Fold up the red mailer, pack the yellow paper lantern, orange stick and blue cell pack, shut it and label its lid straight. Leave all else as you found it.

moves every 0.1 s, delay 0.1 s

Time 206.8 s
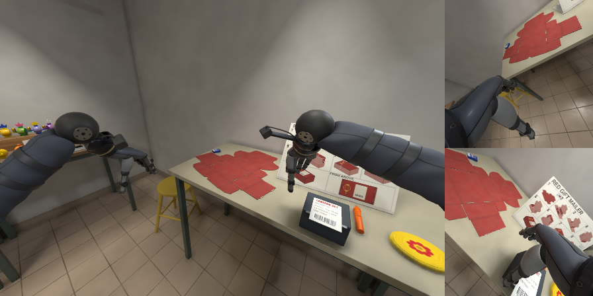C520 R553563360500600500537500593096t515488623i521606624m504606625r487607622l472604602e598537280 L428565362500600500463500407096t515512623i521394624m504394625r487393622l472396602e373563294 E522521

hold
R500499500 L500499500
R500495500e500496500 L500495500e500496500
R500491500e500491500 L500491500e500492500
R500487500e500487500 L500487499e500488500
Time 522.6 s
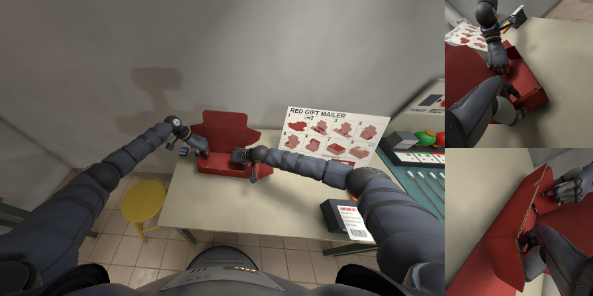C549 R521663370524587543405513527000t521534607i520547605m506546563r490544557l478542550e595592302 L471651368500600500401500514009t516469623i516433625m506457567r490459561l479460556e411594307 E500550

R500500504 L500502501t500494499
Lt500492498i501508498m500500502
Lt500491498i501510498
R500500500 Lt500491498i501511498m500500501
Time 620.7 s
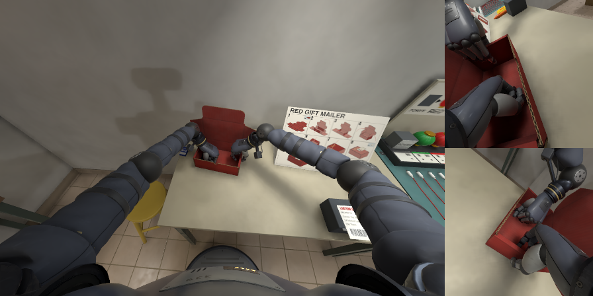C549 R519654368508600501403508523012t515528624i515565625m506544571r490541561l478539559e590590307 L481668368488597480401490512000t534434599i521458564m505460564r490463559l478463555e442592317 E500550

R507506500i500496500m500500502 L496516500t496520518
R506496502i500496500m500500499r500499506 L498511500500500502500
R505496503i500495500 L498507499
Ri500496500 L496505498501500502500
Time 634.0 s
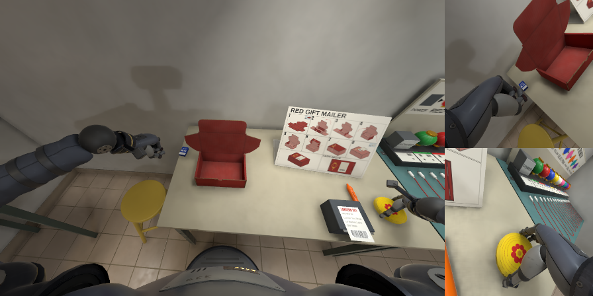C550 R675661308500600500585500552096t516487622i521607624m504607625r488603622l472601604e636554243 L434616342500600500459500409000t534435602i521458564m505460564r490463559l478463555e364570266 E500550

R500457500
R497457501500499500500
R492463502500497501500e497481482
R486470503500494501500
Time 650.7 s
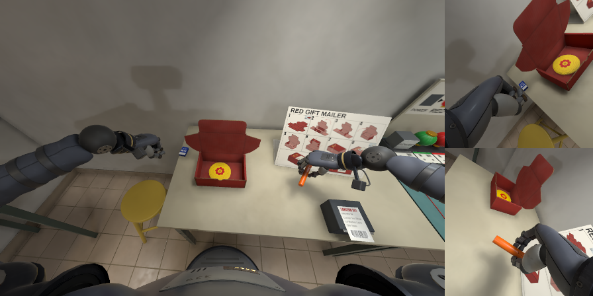C550 R580633335495600508420491559016t515530624i524561625m506561625r490542556l478542551e635560252 L434616342500600500459500409000t534435602i521458564m505460564r490463559l478463555e364570266 E500550

R449500512502514502500 L500500500
R449500513502514502500
R449500513502514502500
R448500514502514502500
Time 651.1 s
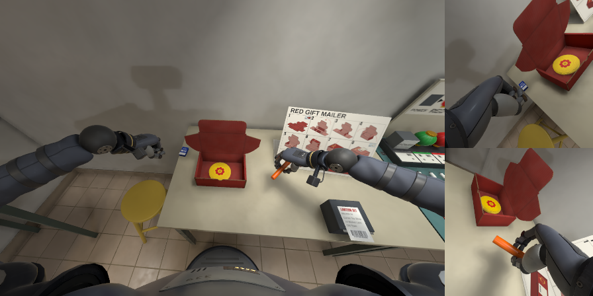C550 R557633341495599512434488574016t515530624i524561625m506561625r490542556l478542551e631570263 L434616342500600500459500409000t534435602i521458564m505460564r490463559l478463555e364570266 E500550

R448500514502514502500
R448500514503514502500
R448499513503514502500
R448500513502514502500e452537533
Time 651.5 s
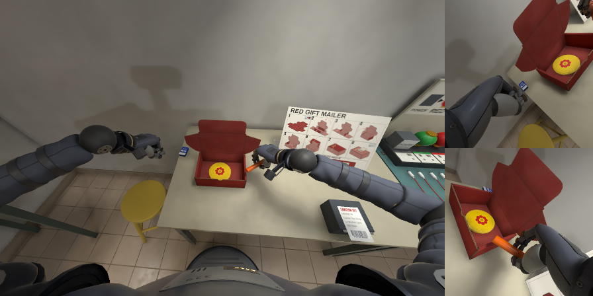C550 R534633347494599516451483586016t515530624i524561625m506561625r490542556l478542551e618589277 L434616342500600500459500409000t534435602i521458564m505460564r490463559l478463555e364570266 E500550

R448500513502514502500e447532532
R447500513502514501500e442529529
R448501513502514501500e439524524
R453506511502512501500e444519517
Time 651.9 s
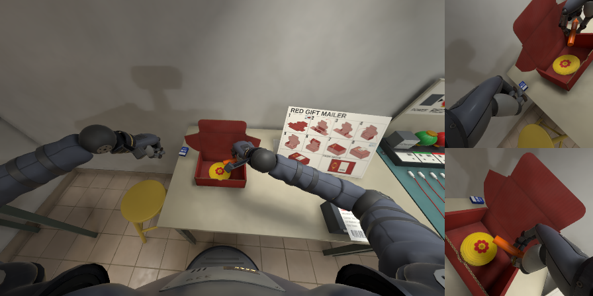C550 R511633353495598519471480594016t515530624i524561625m506561625r490542556l478542551e595604291 L434616342500600500459500409000t534435602i521458564m505460564r490463559l478463555e364570266 E500550

R461510509502510501500e453514510
R478507505501506501500
R493502501t502514496m500494498r500501499
hold
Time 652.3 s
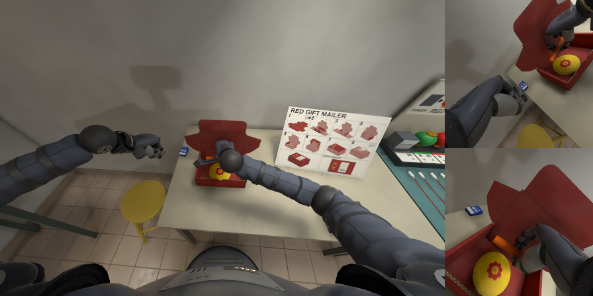C550 R495636357497598522485478596016t515530624i524561625m506561625r490542556l478542551e575610296 L434616342500600500459500409000t534435602i521458564m505460564r490463559l478463555e364570266 E500550

R501500499
hold
hold
R500517500
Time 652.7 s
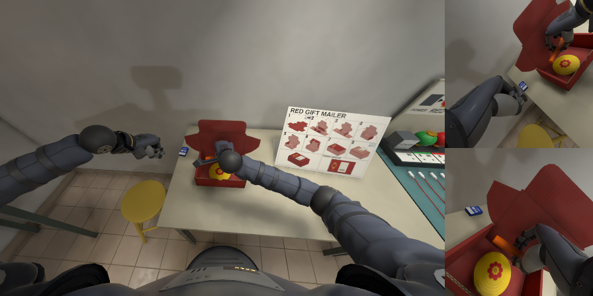C550 R494636357497597522486478596016t515530624i524561625m507561625r490543556l478542551e575610296 L434616342500600500459500409000t534435602i521458564m505460564r490463559l478463555e364570266 E500550

R501534500
R501537500
R500531499e500507492
R500524499e500504495
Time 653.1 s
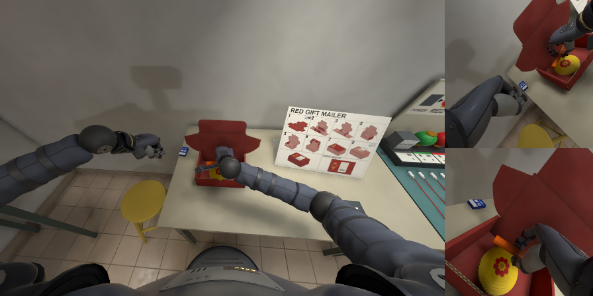C550 R494648357497598522486478596016t515530624i524561625m507561625r490543556l478542551e574613292 L434616342500600500459500409000t534435602i521458564m505460564r490463559l478463555e364570266 E500550

R501518500t502511497i499495498m499495498
R500510500t501504499i500498499m500498499
Rt500499500i500501500m500501500
Rt500498500i500502500m500502500
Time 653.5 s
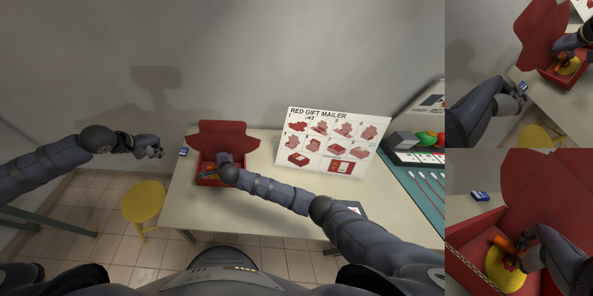C550 R494656357497597522486478596016t516530624i524561625m507561625r490543556l478542551e574615290 L434616342500600500459500409000t534435602i521458564m505460564r490463559l478463555e364570266 E500550

Rt500497500i500503500m500503500
Rt500496500i500504500m500504500
Rt500495500i500506500m500507500r500498504l500499502
Rt500497500i500505500m500505500r500499504l501498505
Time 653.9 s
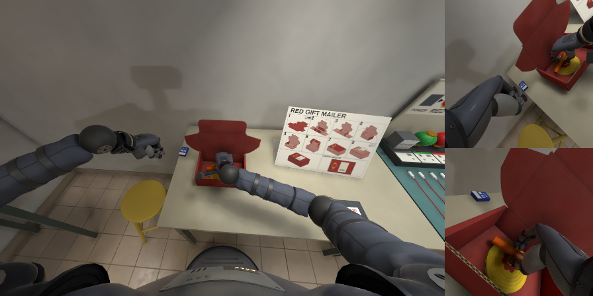C550 R494656357497597522486478596023t515527624i524565625m507565625r490543556l478542551e574615290 L434616342500600500459500409000t534435602i521458564m505460564r490463559l478463555e364570266 E500550

Rr500498507l500499504
hold
Rr500500504l500500502
Rr500500502
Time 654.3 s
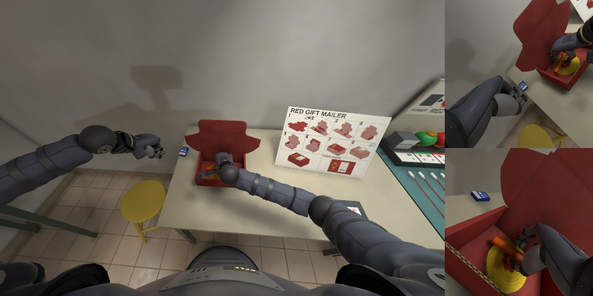C550 R494656357497597522486478596031t515524624i524569625m507569625r490540562l478540556e574615290 L434616342500600500459500409000t534435602i521458564m505460564r490463559l478463555e364570266 E500550

Rr500500502
Rr500500502l501500502
Rr500500502
hold
Rl500499501 Lt500505506i499505512m500501504
Lt497523518i500500540m500500522r500499501
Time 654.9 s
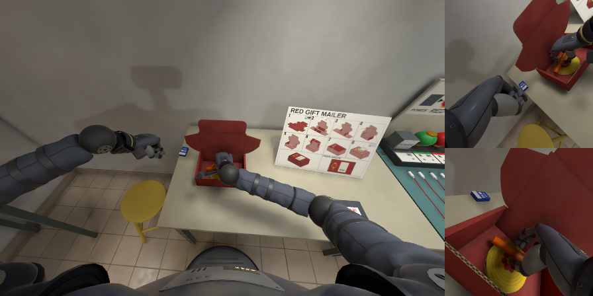C550 R494656357497597522486478596031t515524624i524569625m507569625r490541566l479540559e574615290 L434616342500600500459500409000t534435602i521458564m505460565r490463559l478463555e364570266 E500550

Lt491552524i502471559m500474552r500500502l501500501
Lt484563515i503432548m501441554r500499505
Lt483551504i502441525m501442536r500499504l501499504
Lt488530497i502464501m501460510
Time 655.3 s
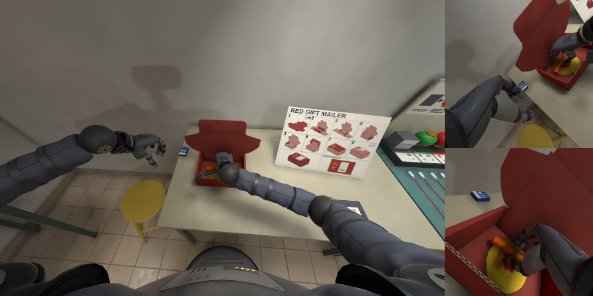C550 R494656357497597522486478596031t515524624i524569625m507569625r490540566l478539559e574615290 L434616342500600500459500409056t524491627i522417627m505424622r490462562l479463556e364570266 E500550

Lt494514496i501488497m501481500r500499501
Lt497506498r500499501
Lr500499501l500499501
R500494500 L501502506500499499500t500490501i500504500m500508500r500499502
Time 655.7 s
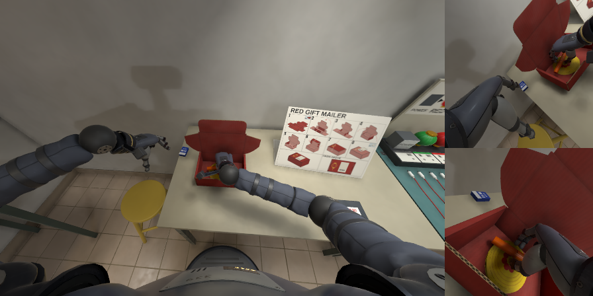C550 R494656357497597522486478596031t515524624i524569625m507569625r490540566l478539559e574615290 L434616342500600500459500409096t515512623i523397625m506395625r490461564l479462559e364570266 E500550

R500476499 L504508523499496496500t500490501i500511500m500513500
R500460498 L506514538498494493500t500492501
R501455499e503488514 L507516544498493493500t500494500
R505458498e506487514 L507515544498492493500t500493500i500494499m500502500
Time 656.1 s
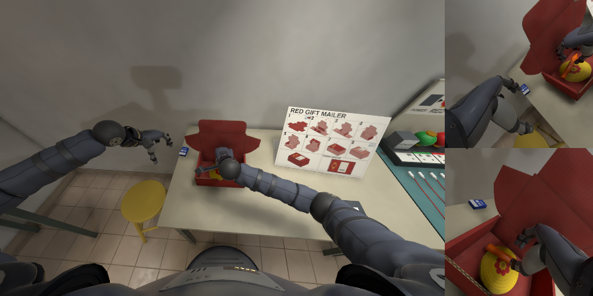C550 R494644356497597522486477596031t515524624i524569625m507569625r490540566l478539559e575613292 L436620354507600498466501406080t515503624i523408626m506407625r490460566l479461560e368576272 E500550

R517465494498499500500 L507515543498492492500t500498500i500496500
R530474490497499499500t500494500i500506500m500506500 L508516543498492492500t500499500i500501500
R542482487496499499500t500489500i500511500m500511500 L508517544499492493500t500501500e525513527
R549488485495499499500t500495500i500505500m500505500 L507519542499493493500
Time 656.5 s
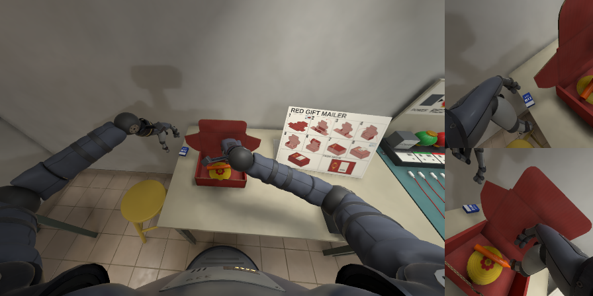C550 R504629353497598520485480597037t515521624i524572625m507573625r490540566l478539559e582608295 L440627373520598495477500403077t515499624i523406625m506408625r490460566l479461560e378584284 E500550

R551489485494499499500t500490500i500510500m499510500 L506524533499494494500
R551489485494499499500t500496500i500504500m499504500e546479480 L504529523500496496500
R550488484495499499500t500488500i500512500m500512500e547474477 L501536511
R550488484495499499500t500497500i500503500m500503500 L500536503501499500500
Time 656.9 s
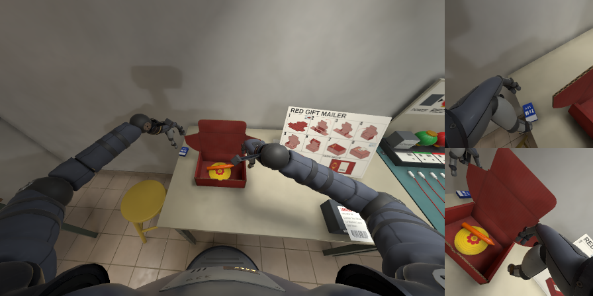C550 R526625346498599511483488598056t515512624i524582625m506582625r490540566l478539559e601601287 L442639386527596495484499401076t515499624i523408625m506408625r490460566l479461560e388590293 E500550

R551488484494499499500t500490500i500509500m500509500 L499521500
R551489485494499499500t500496500i500503500m500503500
R551489485495499499500t500488500i500511500m500511500
R544490487495499499500t500484499i499513500m500516500 L500500499
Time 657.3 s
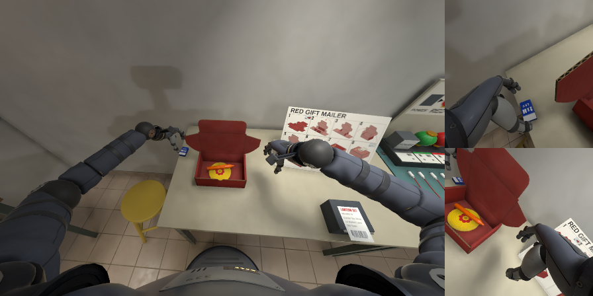C550 R549619339499600504481496598073t515503624i524591626m506590625r490540566l478539559e620587273 L442647387527596496485500401076t515499624i523408625m506408625r490460566l479461560e390593293 E500550

R524493493
R506498498i500507499
Ri500504499
hold
